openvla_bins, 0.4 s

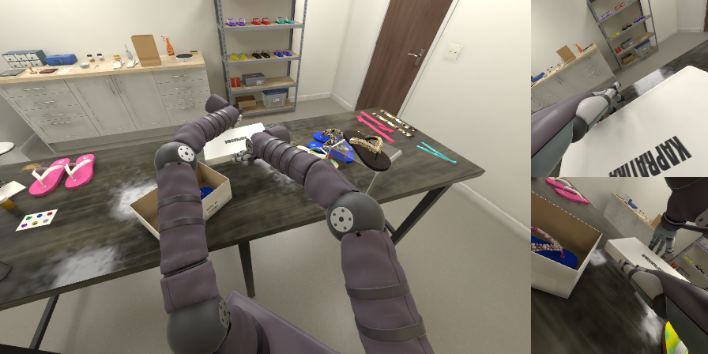R -55 -12 849, -4 74 68, -63 -54 55, 31, tips 61 118 83, 27 160 110, 4 168 118, -18 159 114, -41 133 100. L -181 -200 1017, 13 68 72, 31 66 -68, 0, tips 63 -117 83, 47 -97 131, 15 -101 148, -15 -100 135, -28 -108 120. Camera 674, 0 -72 -69

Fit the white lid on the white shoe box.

127 125 91 123 112 121 78 128 128 128 128 128 128 128 129 127 127 129 126 128 128 128 112 133 86 124 112 120 0 128 128 128 128 129 127 131 128 129 133 129 129 128 128 128
